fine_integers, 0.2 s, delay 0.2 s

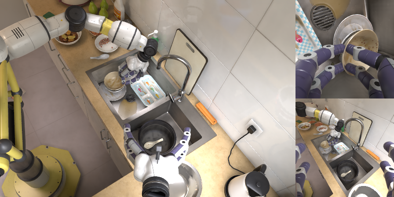R 711 -316 686, 31 84 -45, 95 -32 6, 202, tips 29 -117 235, 29 116 235, -29 116 235, -29 -116 235. L 748 364 101, -48 1 -88, -88 3 48, 0, tips 29 13 234, 29 -10 233, -29 -11 234, -29 14 234. Camera 489 -673 1648, 21 47 -86, 96 -26 9
71120,-31608,68567,-18276,-13653,-11781,20170,2949,-11663,23464,2948,11642,23469,-2948,11642,23470,-2948,-11640,23470,74825,36380,10111,19147,-19748,-4992,0,2908,1309,23418,2948,-990,23347,-2948,-1068,23376,-2948,1401,23436

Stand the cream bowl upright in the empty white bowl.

71144,-31626,68461,-18291,-13648,-11768,20170,2949,-11659,23465,2948,11634,23473,-2948,11634,23473,-2948,-11634,23473,74733,36486,9410,19156,-19757,-4978,0,2920,-1388,22099,2948,2509,21349,-2948,2903,21196,-2948,-2499,21330
